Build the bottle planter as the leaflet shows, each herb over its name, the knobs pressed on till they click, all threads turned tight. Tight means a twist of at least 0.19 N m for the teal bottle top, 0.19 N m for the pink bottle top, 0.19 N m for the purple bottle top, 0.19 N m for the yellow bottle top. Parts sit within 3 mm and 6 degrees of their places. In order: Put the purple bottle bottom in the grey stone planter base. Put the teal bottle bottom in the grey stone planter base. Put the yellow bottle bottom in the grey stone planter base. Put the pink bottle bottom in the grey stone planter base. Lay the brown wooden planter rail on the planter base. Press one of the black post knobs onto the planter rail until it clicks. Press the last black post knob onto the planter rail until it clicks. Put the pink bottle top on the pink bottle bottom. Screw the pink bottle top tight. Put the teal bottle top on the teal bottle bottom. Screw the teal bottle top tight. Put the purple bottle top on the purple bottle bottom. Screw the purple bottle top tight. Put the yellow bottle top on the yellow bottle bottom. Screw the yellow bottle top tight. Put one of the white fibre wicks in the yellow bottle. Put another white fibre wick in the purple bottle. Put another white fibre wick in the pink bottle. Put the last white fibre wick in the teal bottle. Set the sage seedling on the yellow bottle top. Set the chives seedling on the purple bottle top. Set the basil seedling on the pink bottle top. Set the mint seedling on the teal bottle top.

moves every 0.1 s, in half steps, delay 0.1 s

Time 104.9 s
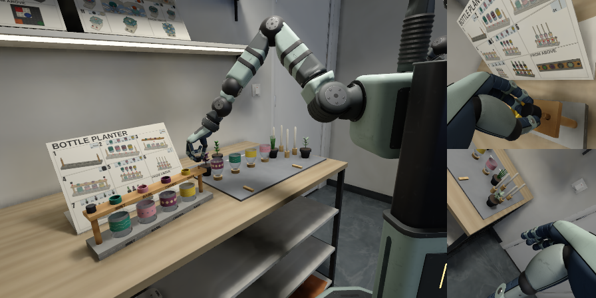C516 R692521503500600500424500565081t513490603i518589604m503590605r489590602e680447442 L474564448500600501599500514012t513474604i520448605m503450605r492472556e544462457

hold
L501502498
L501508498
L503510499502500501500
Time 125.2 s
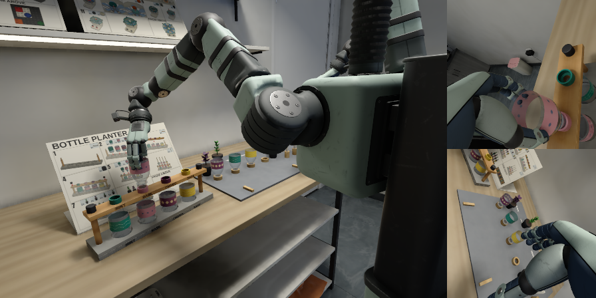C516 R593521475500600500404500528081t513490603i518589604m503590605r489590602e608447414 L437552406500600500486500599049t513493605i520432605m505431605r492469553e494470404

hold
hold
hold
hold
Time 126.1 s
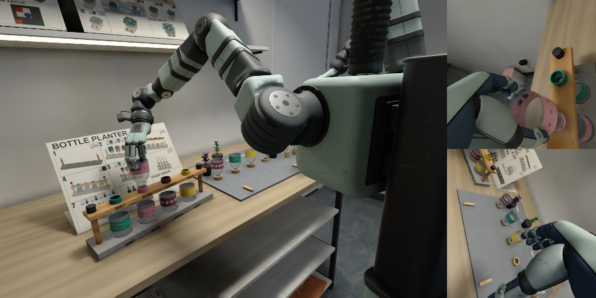C516 R593521475500600500404500528081t513490603i518589604m503590605r489590602e608447414 L436553407499600500508500600049t513493605i520432605m505431605r492469553e496470406

L503500499499602502500
L503500499499576502500
L501500498500550500500
L500500500500538500500
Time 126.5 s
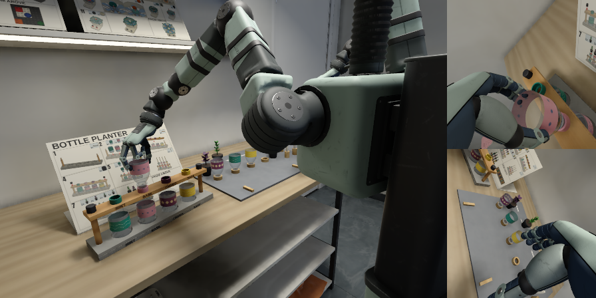C516 R594521475500600500404500528081t513490603i518589604m503590605r489590602e608447414 L436553407499600500566501575049t513493605i520431605m505431605r492469553e510464405

L500500500500534500500e517494500
L501500498500534500500
L501500498500540500500
L501502498500564500500
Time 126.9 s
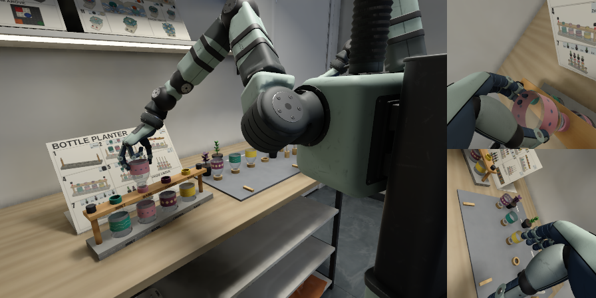C516 R593521475500600500404500528081t513490603i518589604m503590605r489590602e608447414 L436553407500600500584501555049t513493605i520431605m505431605r492469553e513462404

L501502498500584500500
L501500498500574500500
L501500498500550500500
L501500498500536500500
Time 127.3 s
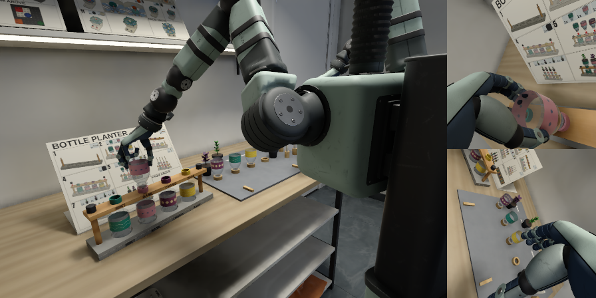C516 R594521474500600500404500528081t513490603i518589604m503590605r489590602e608447414 L436553407500600500600500506049t513493605i520431605m505431605r492469553e513457397

L501500498500534500500
L501500498500536500500
L501500498500540500500
L502502497500564500500e458490455
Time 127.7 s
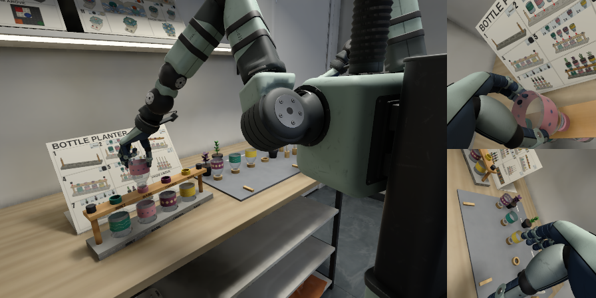C516 R593521475500600500404500528081t513490603i518589604m503590605r489590602e608447414 L436553407500600500598500479049t513493605i520431605m505431605r492469553e509454391

L502502497500590500500e437496443
L502502497500602500500e425506444
L501502496500606500500e418518456
L501502496499608502500e417528465
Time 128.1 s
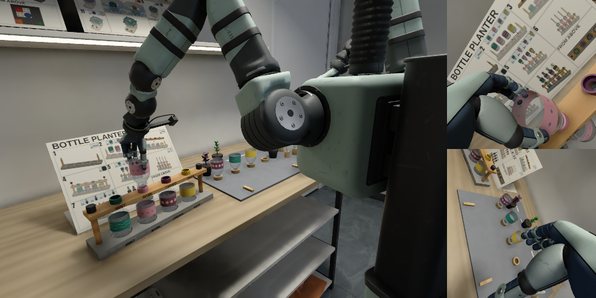C516 R593521475500600500404500528081t513490603i518589604m503590605r489590602e608447414 L436553407500600500564500423049t513493605i520431605m505431605r492469553e497453380

L502502497497606501500
L502502497497608501500
L502502494498606499500
L502502494498608499500
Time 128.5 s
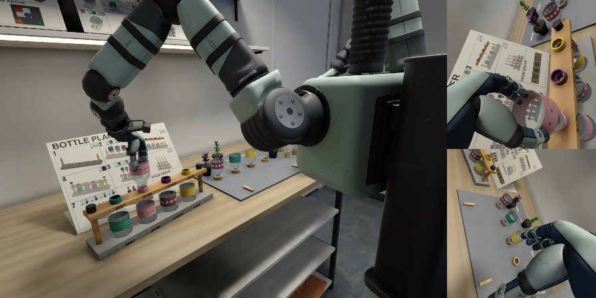C516 R593521475500600500404500528081t513490603i518589604m503590605r489590602e608447414 L437553407499600500490500401049t514493605i520431605m505431605r492469553e481460373

L500502493497598501500
L500502493497560501500
hold
L501502496498504499500
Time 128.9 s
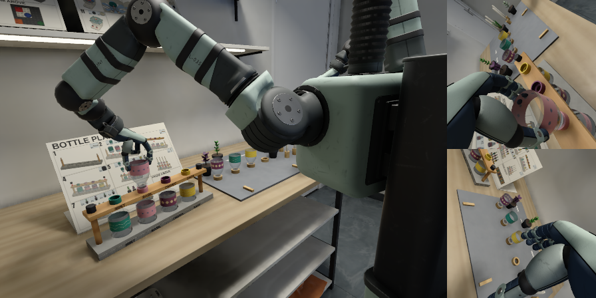C516 R593521475500600500404500528081t513490603i518589604m503590605r489590602e608447414 L436553407499600501438500421049t514492605i520431605m505431605r492469553e469470370

hold
hold
Lt500489499i499506499m500506499r500501501
Lt500496500i500502500m500502500
Lt500501500i500499500m500499500r500499500
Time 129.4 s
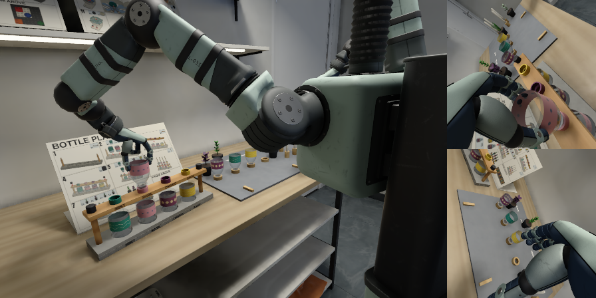C516 R593521475500600500404500528081t513490603i518589604m503590605r489590602e608447414 L436553407499600501437500422051t513493605i520429605m505429605r492470554e468471370

L501502496497498501500r500499499
Lt500501500
L501500498497494501500t500501500i500499500m500499500
L501500498498458499500t500503500i500498500m500498500
L503500499500416500500t500507500i500493500m500493500r500499501
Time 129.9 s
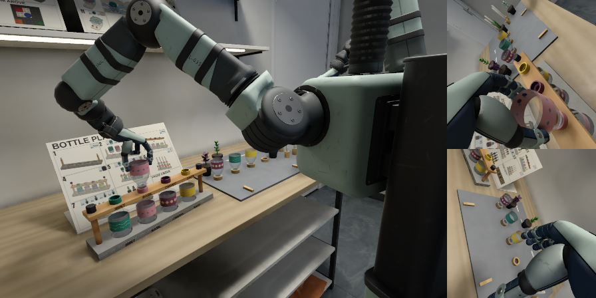C516 R593521475500600500404500528081t513490603i518589604m503590605r489590602e608447414 L436554407500600500442500418054t513494605i521428605m505427605r492469553e469470370

L504496498502398501500t500505500r500498502
L504494498502396501500i499496500m500496500
L503496499502396501500t499501500
L500498500499394502500r500499501
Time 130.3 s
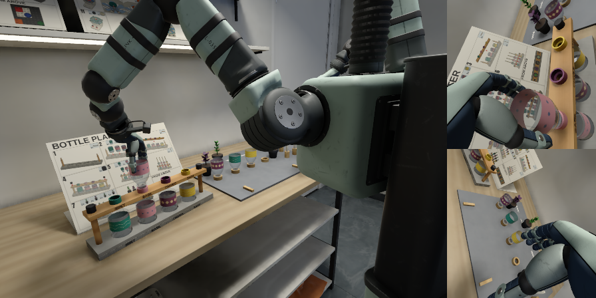C516 R593521474500600500404500528081t513490603i518589604m503590605r489590602e608447414 L436554407500600500523500403065t513499605i520421605m505421605r492467555e484458374

L500498500500394500500e587478571
L502498501502394501500
L503498502502396501500
L503498499500394500500
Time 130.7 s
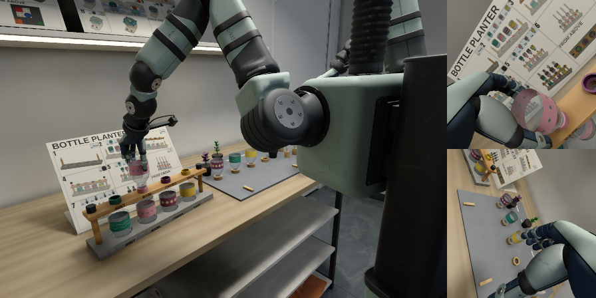C516 R593521475500600500404500528081t513490603i518589604m503590605r489590602e608447414 L436554406500600500580500440066t512500605i520421605m505421605r492466555e499455385

L503498499500394500500
L503500499502394501500e553526551
L500500500502394501500e516514523
L498498499502392501500e488514514
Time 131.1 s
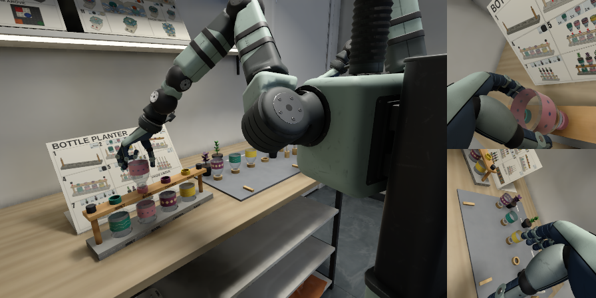C516 R594522475500600500404500528081t513490603i518589604m503590605r489590602e608447414 L437554407500600500599500514066t512500605i520421605m505421605r492466555e516460402

L499500497500394500500
L501500498500394500500
L501500498500396500500
L503500499503394499500
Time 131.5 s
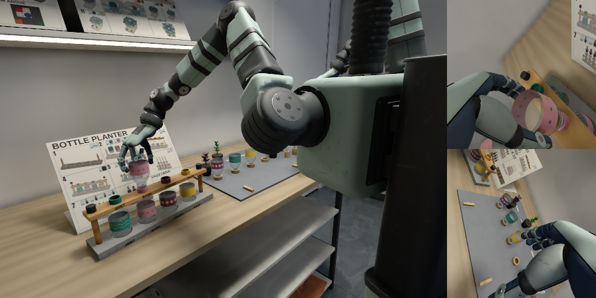C516 R593521475500600500404500528081t513490603i518589604m503590605r489590602e608447414 L436554407499600499559501581066t512500605i520421605m505421605r492466555e511465406

L501498498503394499500
L501498496500402500500
L501500496498438499500
hold
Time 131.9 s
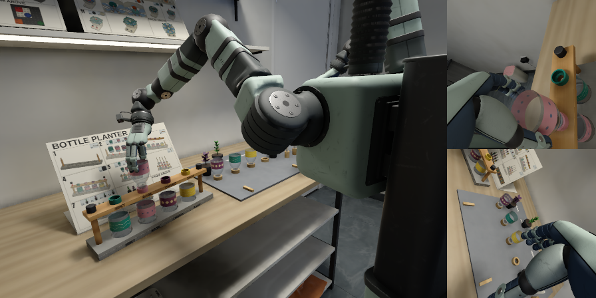C516 R593521475500600500404500528081t513490603i518589604m503590605r489590602e608447414 L436554406499600499487501599066t512500605i520421605m505421605r492466555e494472406

hold
hold
hold
Li500503501m500501500
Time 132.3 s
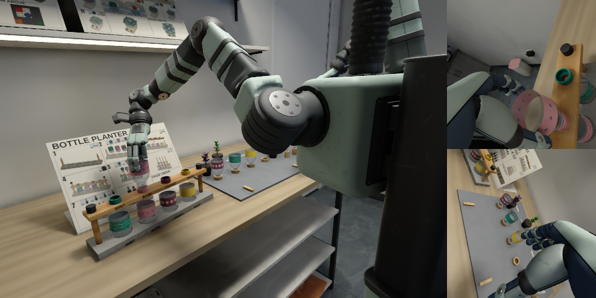C516 R594521475500600500404500528081t513490603i518589604m503590605r489590602e608447414 L436553407499600499486501599066t512500605i520421605m505421605r492466555e493472406

Lt500497500i500506501m500505500
Li500505500
L501498498t500497500m500505500
Lt500497500i500503500m500505500
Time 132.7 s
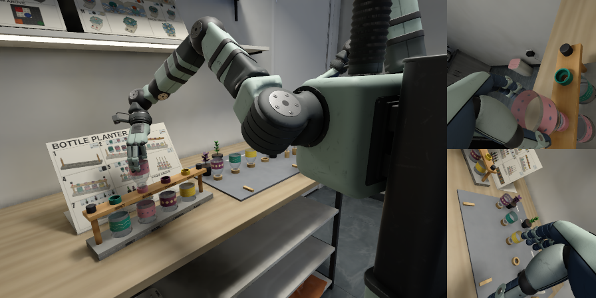C516 R593521475500600500404500528081t513490603i518589604m503590605r489590602e608447414 L436554407499600499486501599058t513497605i520427606m505426605r492466555e494472406

Lt500497500i500504500m500505500
Lt500497500i500504500m500505500
L501500498502506501500t500497500i500504500m500505500
L501500498502542501500t500499500i500501500m500501500
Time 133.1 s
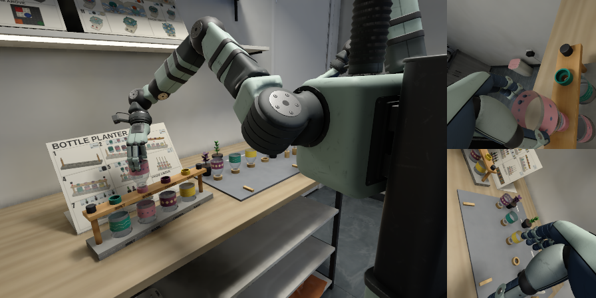C516 R593521475500600500404500528081t513490603i518589604m503590605r489590602e608447414 L436554406499600499487501599052t513495605i520430606m505431606r492466555e493472406

L501498498500582500500t500492500i500503500m500503499r500500499
L503498499500602500500t500485499i500506499m500506498r500500497
L503498499499606502500t500484499m500507498
L501498498499606502500t500484498i499509499m500509498e565474494
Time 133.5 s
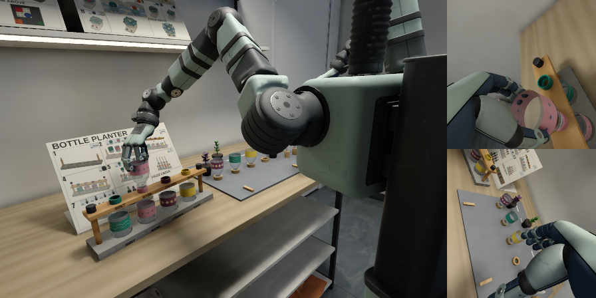C516 R594521475500600500404500528081t513490603i518589604m503590605r489590602e608447414 L436554407499600500554500584049t513493605i520431605m505431605r492466553e508466406

L501498498500606500500m500510498r500500498
L501498498500604500500r500500498
L500498500499604502500r500500498
L501498498499606502500t499484498r500500498
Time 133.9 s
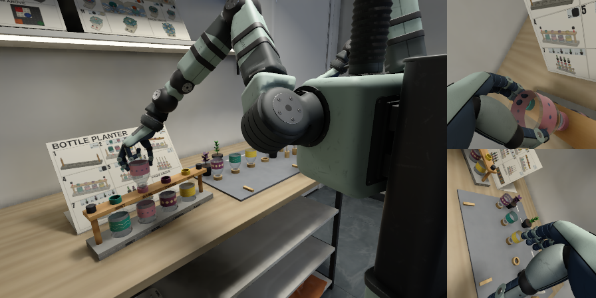C516 R593521475500600500404500528081t513490603i518589604m503590605r489590602e608447414 L436554407500600500595500530049t514493605i520431605m505432605r492466551e514461402

L499498497500606500500
L499500497500604500500r500500498e431474424
L499498497500604500500e423486425
L501498496500606500500e419502437
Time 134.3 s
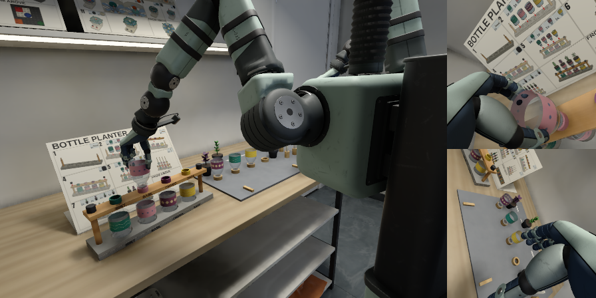C516 R593521475500600500404500528081t513490603i518589604m503590605r489590602e608447414 L436554407499600499589500454049t514493604i520431605m505432605r492466549e505454388

L501498496500608500500t498484499r500499499
L501498496498608499500
L501500496498608499500
L499500494500606500500
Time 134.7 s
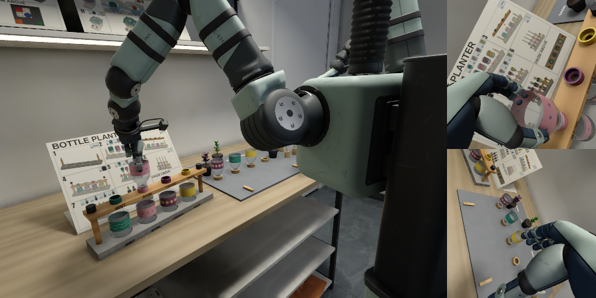C516 R593521475500600500404500528081t513490603i518589604m503590605r489590602e608447414 L437554407499600500530500405049t513493605i520431605m505432605r492465548e488456374

L499500494498608499500t498484498r499499499
L501500496498606499500
L499500494497600501500
L500500493497562501500
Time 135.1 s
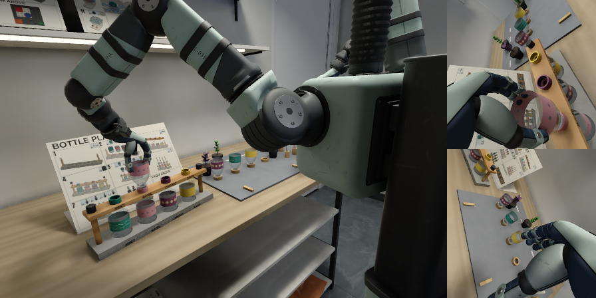C516 R593521475500600500404500528081t513490603i518589604m503590605r489590602e608447414 L436554407499600500446500416049t513493605i520431605m505431605r491464547e470468369

L500500493498522499500
L502498494498504499500
hold
L499500494t499489499i500506500m501507499r500499500
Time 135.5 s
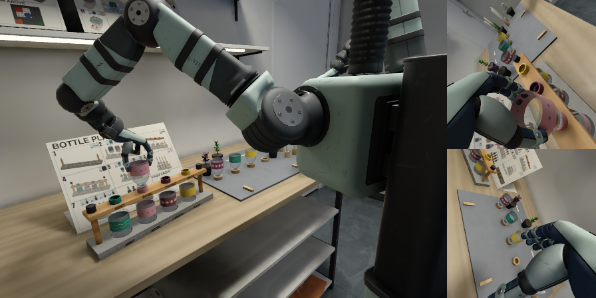C516 R593521475500600500404500528081t513490603i518589604m503590605r489590602e608447414 L437554407499600501438500422049t512492604i520431605m505431605r491464547e469470368

Lt500496500i500502500m500503500r500499500
Lt500501500i499500500m499500500r500501500
Li499500500m499500500r500501500
Lt500501500i500499500m500500499
Lt500501500m501500500
L501500498500494500500t500503500i500498500m501498500
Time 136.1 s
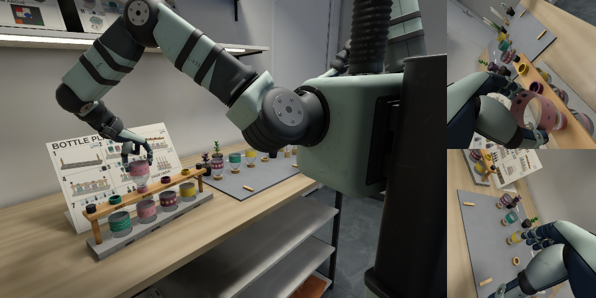C516 R593521475500600500404500528081t513490603i518589604m503590605r489590602e608447414 L436554407499600500438500422052t512494604i520428605m504428605r491465547e468470368

L501498498500456500500t500506500i500494500m500494500r500501502
L501498498500412500500i500492500m500492500r500501504
L504496498502394501500i500495500m500495500r500501505e564446517
L506496499502390501500i500499500m500499500r501501505
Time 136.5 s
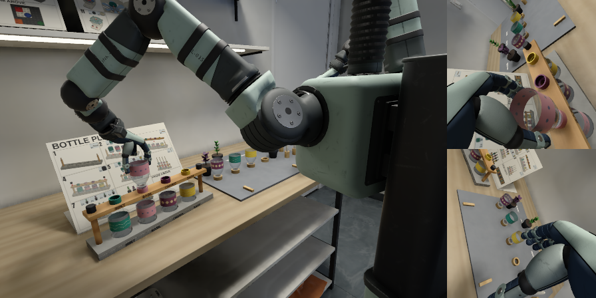C516 R593521475500600500404500528081t513490603i518589604m503590605r489590602e608447414 L436554407500600500467500406063t512498605i520422605m505423605r491466549e473465368

L502496501500390500500i500501500r501500504
L500498500500390500500r500500503
L500498500499392502500
L503498499501392503500r500500501
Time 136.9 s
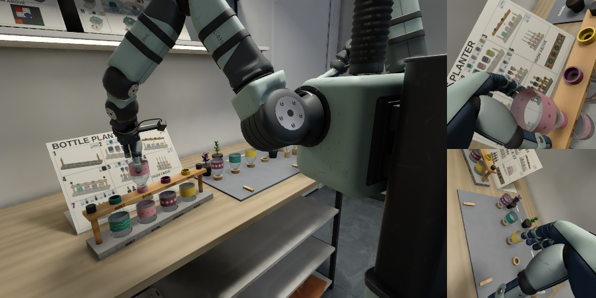C516 R593521475500600500404500528081t513490603i518589604m503590605r489590602e608447414 L436554407500600500547500412066t512500604i520421605m505421605r492466554e489455376

L504496501502394501500
L503498502503396499500
L502500501502392501500
L500500500500390500500e549534563
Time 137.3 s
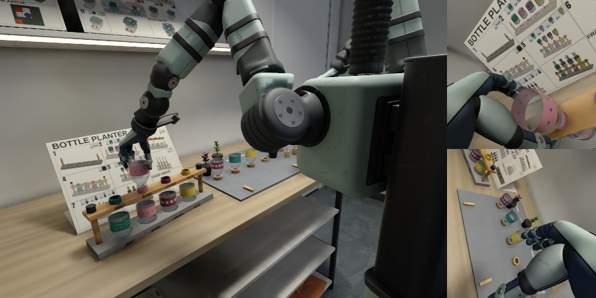C516 R593521475500600500404500528081t513490603i518589604m503590605r489590602e608447414 L436554406500600500596500472066t512500604i520421605m505421605r492466555e509457395

L500498500500390500500e509522530
L499498497502388501500
L499500497502388501500
L501500498500390500500
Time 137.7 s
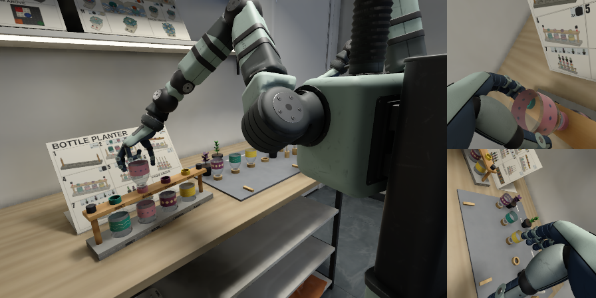C516 R594521475500600500404500528081t513490603i518589604m503590605r489590602e608447414 L436554406499600500586501552066t512500604i520421605m505421605r492466555e514463404

L501500498501390498500
L501500498501390498500
L502500497500392500500
L502500497500396500500
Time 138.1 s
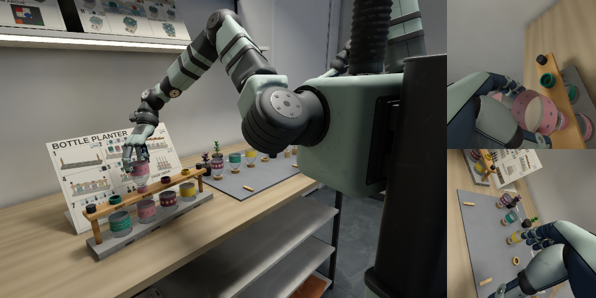C516 R593521475500600500404500528081t513490603i518589604m503590605r489590602e608447414 L436554407499600500519500598066t512500604i520421605m505421605r492466555e501469407

L502500497500430500500
L502498497501474498500
hold
L504496498500500500500
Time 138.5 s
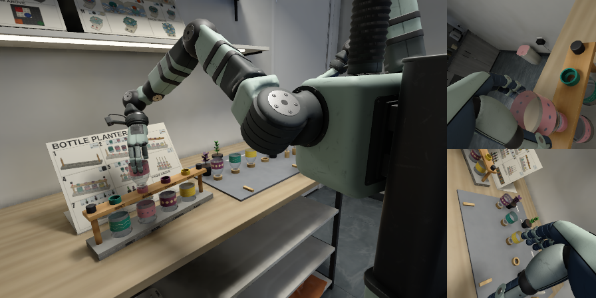C516 R593521475500600500404500528081t513490603i518589604m503590605r489590602e608447414 L436554406500600499469500595066t512500604i520421605m505421605r492466555e489473404

L503498499
hold
hold
hold
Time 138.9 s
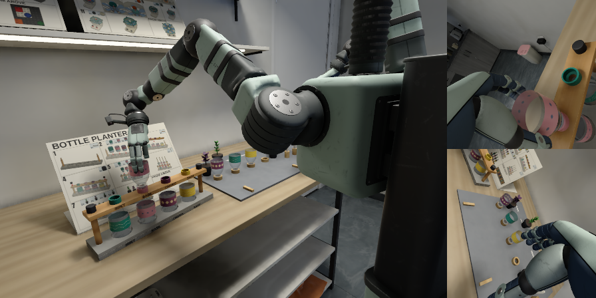C516 R593521475500600500404500528081t513490603i518589604m503590605r489590602e608447414 L436554406500600499468500595066t512500604i520421605m505421605r492466555e489473404

L501500498t501497500i500503500m501503500
Lt501495500i500505500m501505500
Li500505500m500505500
Lt500495500i500505500m500505500
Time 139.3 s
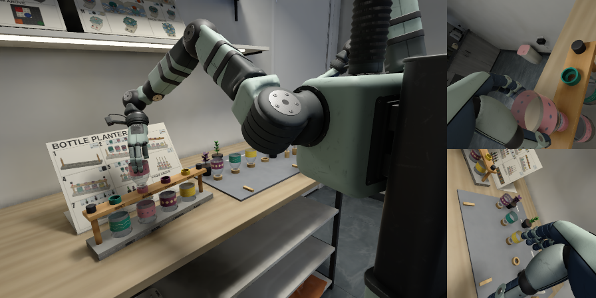C516 R593521475500600500404500528081t513490603i518589604m503590605r489590602e608447414 L436554407500600499469500595059t513497604i520425605m506425605r492466555e489473404

Lt500495500i500505500m500505500
L501498498t500495500i500505500m500505500
Lt500501500i500505500m500505500
L501498498500506500500t500496500i500501500m500502500
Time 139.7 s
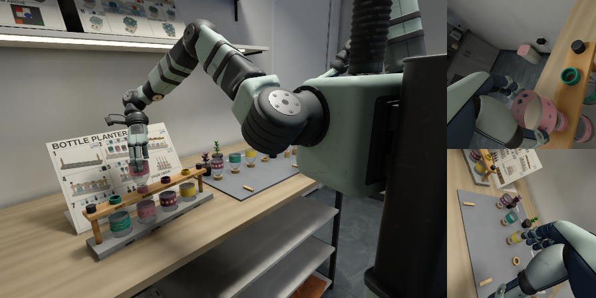C516 R593521475500600500404500528081t513490603i518589604m503590605r489590602e608447414 L436554407500600499469500595051t513494604i520430605m505430606r492466555e489473404

L501500498500544500500t500488500i500503500m500503499r500500498
L501500498500584500500t500481499i499506500m500505499
L503498499499602502500m500507498r500500497
L504498498499604502500t501483498i499508499m500508498
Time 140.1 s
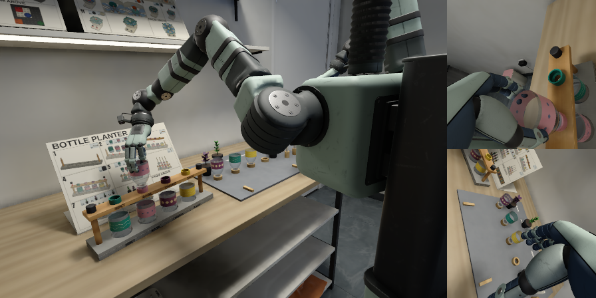C516 R593521475500600500404500528081t513490603i518589604m503590605r489590602e608447414 L436554407499600499520501598049t513492605i520430606m505430605r492466553e501469407

L502498497500604500500r500500498
L499498497500606500500r500500498e563476492
L499498497500606500500t500484498r500500498
L501498498499606502500
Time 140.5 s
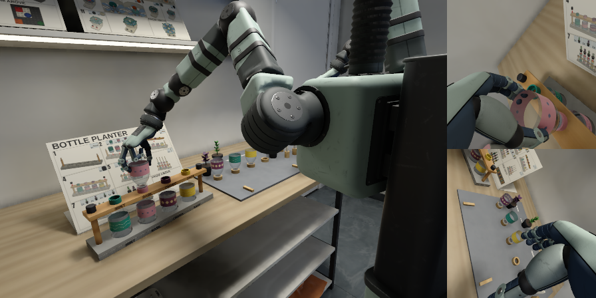C516 R593521475500600500404500528081t513490603i518589604m503590605r489590602e608447414 L436554407500600500578500563049t513492605i520431605m505430605r492466551e512465406

L499498497499606502500m500508499r500500498
L499498497500604500500
L498498499500606500500
L499500497500606500500t499484498r500499499e433478435
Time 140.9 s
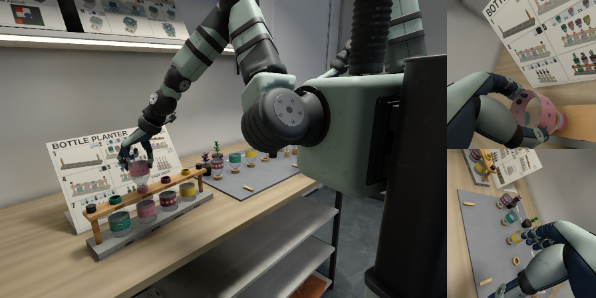C516 R594521475500600500404500528081t513490603i518589604m503590605r489590602e608447414 L436555407500600499599500489049t514492605i520430605m505430605r492466549e512458397

L499500497500606500500e426496449
L499498497500606500500
L499500497500608500500
L498500496500604500500t498484498r500499499
